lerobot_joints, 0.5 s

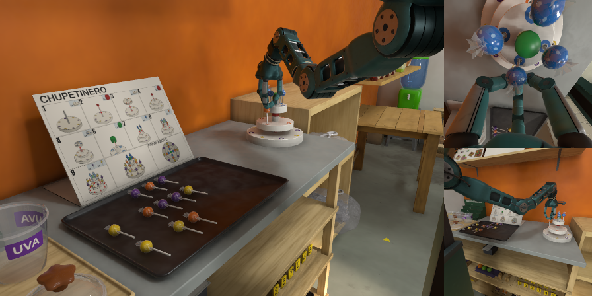R joints 59 60 62 13 -84 162, 423 -516 972, 0 0 -100, -79 61 0, 4, tips 0 -12 152, 6 3 151, -11 6 153. Torso joints 602. Base. Camera 211 733 1237, 28 -90 -33, -95 -30 -1
{"j1.pos": 58.7, "j2.pos": 59.6, "j3.pos": 62.2, "j4.pos": 13.4, "j5.pos": -84.0, "j6.pos": 162.2, "grip.pos": 3, "thumb_x.pos": 0.0, "thumb_y.pos": -11.8, "thumb_z.pos": 151.9, "index_x.pos": 5.9, "index_y.pos": 3.4, "index_z.pos": 151.2, "middle_x.pos": -10.8, "middle_y.pos": 6.3, "middle_z.pos": 152.9, "t1.pos": 602.2, "forward.pos": 0.0, "left.pos": 0.0, "turn_left.pos": 0.0}

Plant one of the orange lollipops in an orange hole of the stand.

{"j1.pos": 58.7, "j2.pos": 59.6, "j3.pos": 62.2, "j4.pos": 13.4, "j5.pos": -84.0, "j6.pos": 162.2, "grip.pos": 7, "thumb_x.pos": 0.0, "thumb_y.pos": -15.7, "thumb_z.pos": 152.1, "index_x.pos": 9.5, "index_y.pos": 5.8, "index_z.pos": 151.3, "middle_x.pos": -13.3, "middle_y.pos": 7.5, "middle_z.pos": 153.1, "t1.pos": 602.2, "forward.pos": -0.1, "left.pos": 0.0, "turn_left.pos": 0.0}
